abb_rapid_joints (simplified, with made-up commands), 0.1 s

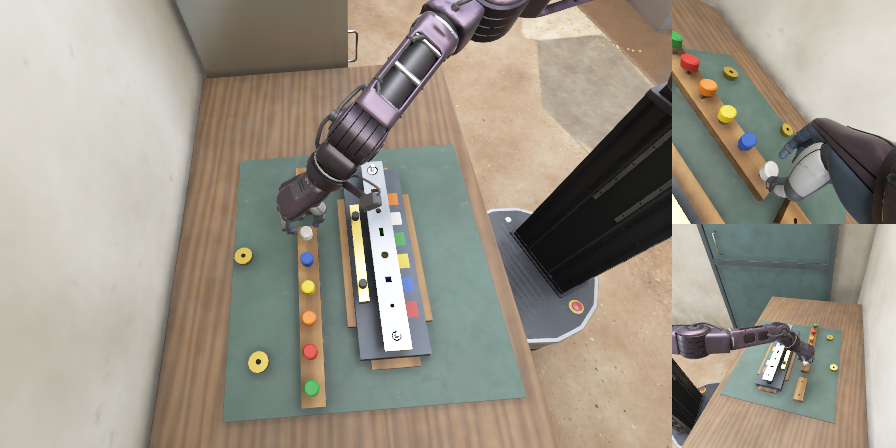R joints 86 16 -110 43 76 -43 45, 711 -137 70, 0 0 -100, 100 -9 0, 15, tips 13 20 104, 13 59 106, 5 36 62, -8 34 55, -17 33 50. Torso joints 702. Base. Camera 755 139 599, -16 -43 -89, -91 41 -3
MoveAbsJ [85.7,16.2,-109.8,42.8,76.1,-43.0,45.3], v10, fine, tool0;
g_MoveTo 15.3;
Set_thumb [12.7,19.5,104.2];
Set_index [13.0,58.6,105.6];
Set_middle [5.1,36.3,62.3];
Set_ring [-8.3,33.8,55.5];
Set_little [-17.5,33.1,50.4];
Set_torso [701.8];
Set_base [0.0,0.0,0.0];

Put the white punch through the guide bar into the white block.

MoveAbsJ [84.9,15.8,-109.7,42.0,75.9,-42.4,45.3], v40, fine, tool0;
g_MoveTo 15.9;
Set_thumb [13.2,19.0,104.5];
Set_index [12.9,59.0,105.7];
Set_middle [5.0,36.4,61.6];
Set_little [-17.2,33.1,50.6];
